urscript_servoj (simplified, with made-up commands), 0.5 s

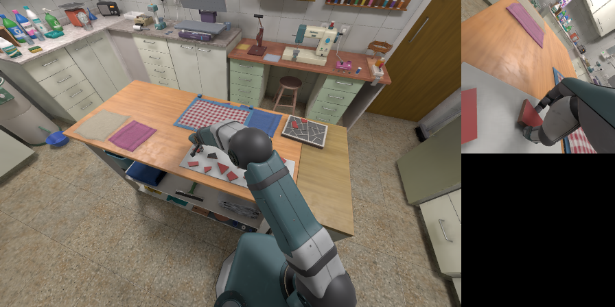R joints -52 54 79 8 -15, 493 554 24, 16 -5 -99, 45 89 3, 17, tips 15 24 124, 15 68 125, 6 44 68. Torso joints 670. Base. Head 19 53. Camera 10 198 733, 57 20 -80, 33 -94 0
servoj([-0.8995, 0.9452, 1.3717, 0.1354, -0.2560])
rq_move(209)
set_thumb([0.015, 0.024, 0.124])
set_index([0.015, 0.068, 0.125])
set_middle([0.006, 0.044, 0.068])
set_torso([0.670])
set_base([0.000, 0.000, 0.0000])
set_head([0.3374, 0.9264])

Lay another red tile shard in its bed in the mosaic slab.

servoj([-0.8820, 0.9244, 1.3790, 0.1656, 0.0770])
rq_move(248)
set_thumb([0.015, 0.027, 0.123])
set_index([0.015, 0.065, 0.124])
set_middle([0.006, 0.044, 0.069])
set_base([0.000, 0.000, -0.0003])
